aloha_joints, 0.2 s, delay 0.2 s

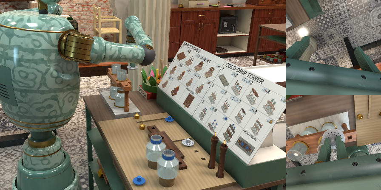R joints 81 17 -64 85 127 -140 -37, 518 -84 1028, -1 0 -100, -47 -88 0, 14. L joints 81 82 -63 120 138 -126 108, 375 397 1064, 0 0 -100, -43 90 0, 110. Torso joints 341. Base. Camera -686 -1237 1520, 69 62 -37, 67 -74 2
[1.422, 1.428, -1.104, 2.089, 2.416, -2.202, 1.877, 1.00, 1.416, 0.305, -1.113, 1.476, 2.214, -2.449, -0.645, 0.13, 0.341, 0.000, 0.000, 0.000]

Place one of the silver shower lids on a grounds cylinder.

[1.425, 1.428, -1.103, 2.089, 2.420, -2.205, 1.879, 1.00, 1.478, 0.000, -1.099, 1.151, 2.098, -2.424, -0.690, 0.06, 0.340, 0.000, 0.000, 0.000]
